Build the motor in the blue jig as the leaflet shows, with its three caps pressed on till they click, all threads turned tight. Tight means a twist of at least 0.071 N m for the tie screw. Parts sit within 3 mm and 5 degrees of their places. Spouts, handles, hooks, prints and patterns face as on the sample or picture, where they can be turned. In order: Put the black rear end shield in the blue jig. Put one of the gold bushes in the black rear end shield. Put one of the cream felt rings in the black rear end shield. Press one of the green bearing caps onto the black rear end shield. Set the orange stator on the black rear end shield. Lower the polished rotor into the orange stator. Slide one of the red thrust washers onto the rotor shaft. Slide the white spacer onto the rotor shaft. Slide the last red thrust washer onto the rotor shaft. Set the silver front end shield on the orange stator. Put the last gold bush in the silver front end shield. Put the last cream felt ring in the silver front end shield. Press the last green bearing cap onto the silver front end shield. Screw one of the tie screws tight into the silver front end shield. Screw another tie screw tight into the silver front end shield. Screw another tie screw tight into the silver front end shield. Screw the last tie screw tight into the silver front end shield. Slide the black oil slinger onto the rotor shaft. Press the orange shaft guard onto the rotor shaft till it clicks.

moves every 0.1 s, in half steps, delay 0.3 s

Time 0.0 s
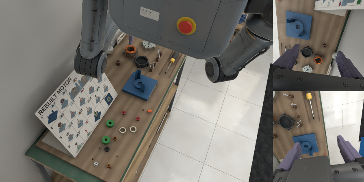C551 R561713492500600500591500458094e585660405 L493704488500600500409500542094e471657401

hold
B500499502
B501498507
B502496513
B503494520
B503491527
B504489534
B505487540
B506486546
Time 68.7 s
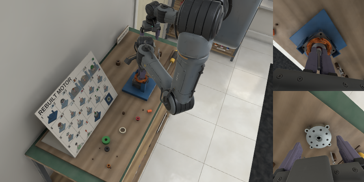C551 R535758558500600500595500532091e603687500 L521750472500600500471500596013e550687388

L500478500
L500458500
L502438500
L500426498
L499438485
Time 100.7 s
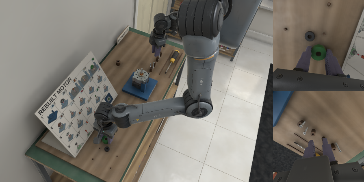C551 R542752520500600500458500591023e627683495 L481768388499600500412499547036e567685384

L536464578
L538464584
L538464584
L540462585
L540462585
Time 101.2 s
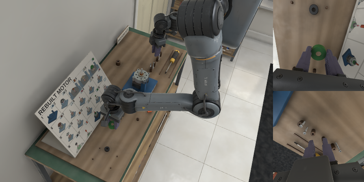C551 R542752520500600500458500591023e627683495 L489758404499600500412500547036e574683383

L538462584
L538462584
L540464587
L540464587
L538462584
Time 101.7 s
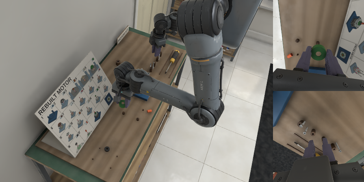C551 R542752520500600500458500591023e627683495 L500747427499600500412499547036e573682374

L538462584
L540462587e451514528
L540464587
L539470583
L536476578
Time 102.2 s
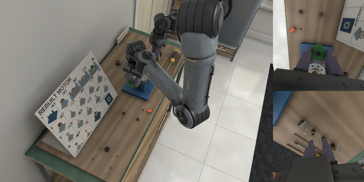C551 R542752520500600500458500591023e627683495 L511737451499600500412499547036e560684373

L529484562
L519492541
L510498521
hold
L500500500
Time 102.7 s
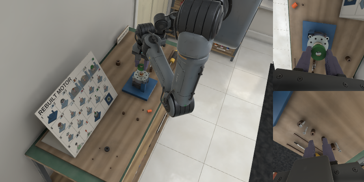C551 R542752520500600500458500591023e627683495 L520730470499600500412499547036e550687385

hold
hold
L500510500
L500520500
L500526498
L500526498
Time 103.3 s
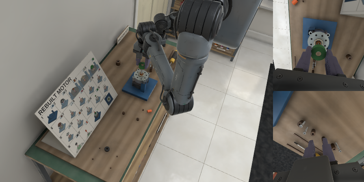C551 R542752520500600500458500591023e627683495 L521730472499600500412499547036e550687387

L498524500
L498524500
L500530500
L500536500
L500534500
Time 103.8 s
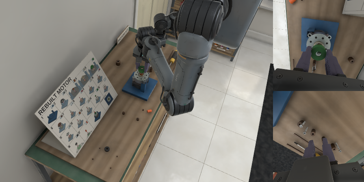C551 R542752520500600500458500591023e627683495 L521737472500600500412500547036e550687386

L500526500
L500520500
L500518500
L500520500
L500528500
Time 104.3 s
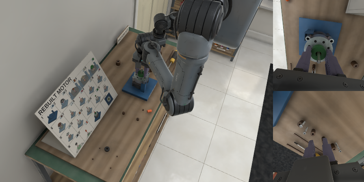C551 R542752520500600500458500591023e627683495 L521745472499600500412500547036e550687386

hold
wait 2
L500520500
L500512500
L500504500
L500496500
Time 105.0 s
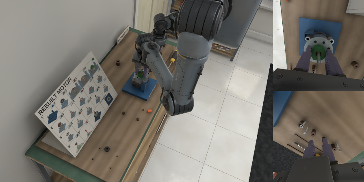C551 R542753519500600500458500591023e627683495 L521746472500600500412500547036e550687387

L500494500
hold
hold
hold
L500506500
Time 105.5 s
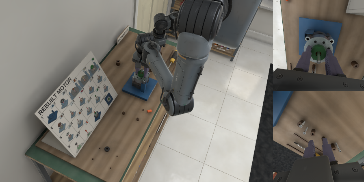C551 R542752520500600500458500591023e627683495 L521745472499600500412500547036e550687386

R498500498 L500512500
R493500486 L500504500
R488502473 L500500500500500500510
R481500457 L500498500500500500507
R475500447 L500496500
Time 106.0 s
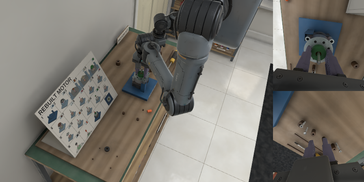C551 R542752519500600500458500591023e627683495 L521746472499600500412500547036e550687386

R476500454 L500478500
R485500466 L500458500
R492500482 L498448498
L496448491500502500493
L490464471500504500500
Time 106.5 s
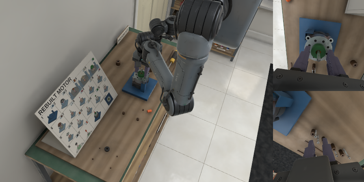C551 R537752508500600500458500591023e625684500 L521742472499600500412499547043e550687386

L480486451498506500500
L473510426498508500500
L466524414500510500500
L464532406500510500500
L462534405500510500500
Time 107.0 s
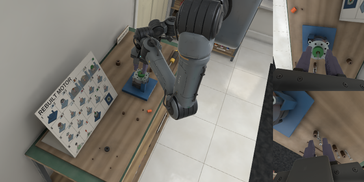C551 R536753506500600500458500591023e625684501 L518733464500600500414500550036e552687382

L462534405500510500500
L462534405500510502500
L462534405500512502500
L460534405500512500500
L460536405500510500500
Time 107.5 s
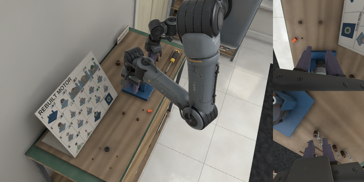C551 R536752506500600500458500591023e625684501 L507742438500600500419500559036e567683372

L462534405500510502500
L460534403498512502500
L460534403498510500500
L460534403500510500500
L462534405500510500500
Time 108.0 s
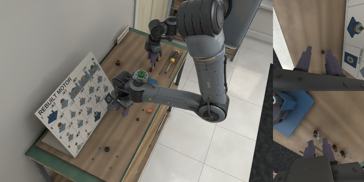C551 R536752506500600500458500591023e625684501 L497751412500600500426500567036e579680378

L463532408498510502500e467512517
L464528414500510502500e464510506
L474524433500508500500e466508496
L480516452e476506490
L491508475498502500500
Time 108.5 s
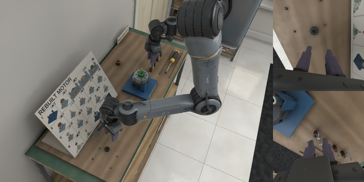C551 R536753506500600500458500591023e625684501 L487761386500600500433500574036e574683387

hold
hold
hold
R500518498500496500500
R500536498500494500500
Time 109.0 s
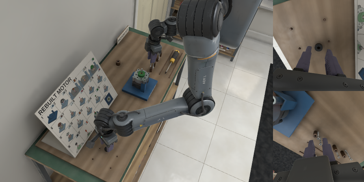C551 R536753506500600500458500591023e625684501 L483764377500600500436500576036e568685386

R500536500500496500500
R500526500
R498514500
R500504500
hold
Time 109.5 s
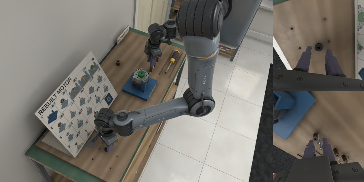C551 R536759506500600500455500589023e624684504 L483764377500600500435500576036e568685386

R500500500500500500484
R500500500
hold
hold
hold
hold
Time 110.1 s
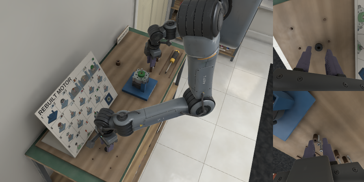C551 R536760506500600500455500589023e623684504 L483764377500600500435500576036e568685386

hold
R500500500500500500497
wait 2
R500480500
R500458500
R500440498
R499430496500496500500
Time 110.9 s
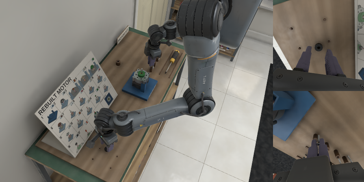C551 R536760506500600500455500589008e623684504 L483764377500600500435500576036e568685386

R497434485500486500500
R493446468500472500500
R488454444500454500500
R485456423500436500500
R483460412500426500500
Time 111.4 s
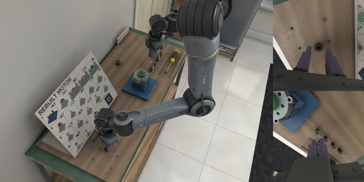C551 R536743503499600500448500586008e625684498 L483764377500600500435500576036e568685386

R485466411500424498500
R486478423500434498500
R489492440500450500500
R495508468498474500500
R498516489498492500500
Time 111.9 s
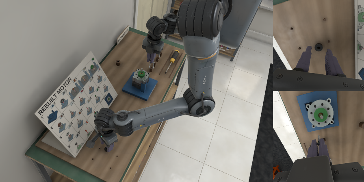C551 R532732482500600500408500539008e620685494 L483764377500600500435500576036e568685386

R500514500
hold
R500500500
hold
hold
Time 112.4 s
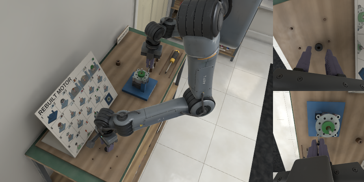C551 R530734476500600500403500522008e616686494 L483764377500600500435500576036e568685386

R502502500
R502504498
R502508498
R502510500
R502516502
R500524500
R500524500
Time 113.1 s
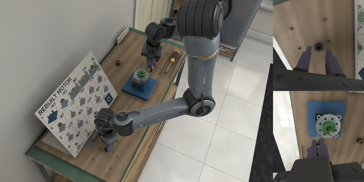C551 R531735476500600500403500523008e616686494 L483764377500600500435500576036e568685386

R500520500
R500516500
R500514500
hold
R500502500
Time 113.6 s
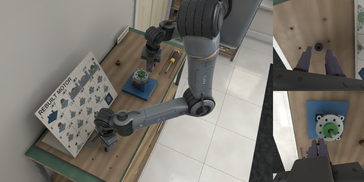C551 R531740476500600500403500523008e616686498 L483764377500600500435500576036e568685386

hold
hold
R500504500500454500500
R498510500500406500500
R498512500500390500500
R500510500500390500500
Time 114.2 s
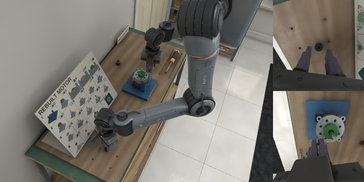C551 R531742476500600500402500518008e616686500 L483764377500600500435500576036e568685386

R500510498500390500500
R500510500500390500500
R500508500498390500500
R498506500498392500500e492502500
R500506498500392500500e499502512
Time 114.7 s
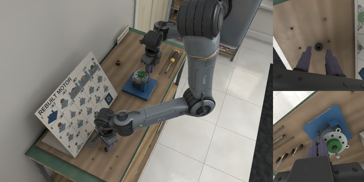C551 R531745476500600500434500425008e611686497 L483764377500600500435500576036e568685386

R500506498500390502500e497502512 L500500500
R500504500498388502500e497500505
R500504498498400500504e499500504
R500504498500462500500
R502504498500532500500
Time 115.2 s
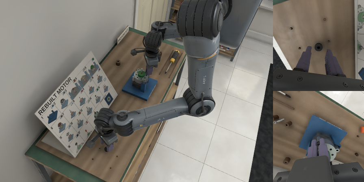C551 R531747476500600500522500402008e608687497 L483764377500600500435500576036e568685386

R502504500500580500500
R502504498500604498500
R502504498500616498500
R502504498500618500500
R502504498500620500500
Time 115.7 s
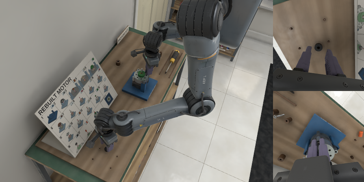C551 R531747476500600500524500403008e610687499 L483764377500600500435500576036e568685386

R502504498500620500500
R500504498500620500500
R500504498498620500500
R500504498498620500500
R501504496500620500500
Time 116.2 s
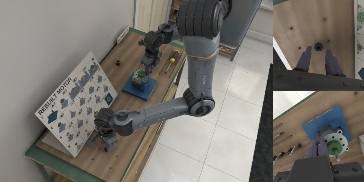C551 R531747476500600500424500434008e614686503 L483764377500600500435500576036e568685386

R501504496500620500500
R500504498498618500500
R498504498498620500500
R498504498500620500500
R498504498500620500500
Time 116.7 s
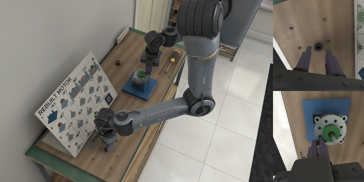C551 R531747476500600500408500538008e616686507 L483764377500600500435500576036e568685386

R498504498498620500500
R498504498498620500500
R498504500500620500500
R498504500500620500500
R498504500500620500500
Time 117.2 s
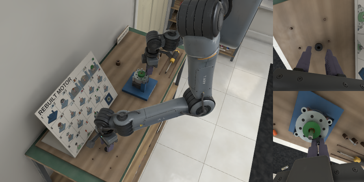C551 R531747476500600500492500600008e614686509 L483764377500600500435500576036e568685386

R498502500500620500500
R498502500500620500500
R500502500500620500500e468502497
R500502500500620500500
R500502500500620500500e489500495
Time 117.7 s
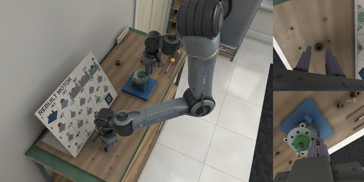C551 R531747476500600500586500552008e609686510 L483764377500600500435500576036e568685386

R500502500500620500500e505500495
R500502500500620500500e505500497
R502502500500618500500e500500498
R502502500500618500500e500500498
R502502500500612500510e502500498
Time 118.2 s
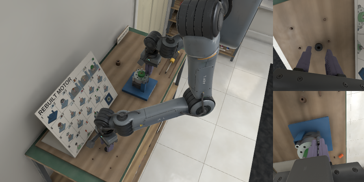C551 R531747476500600500585500447008e604687509 L483764377500600500435500576036e568685386

R502502500500590500505
R502502500500566500500e500500498
R502502498500536500500
R502502498500512500500
hold
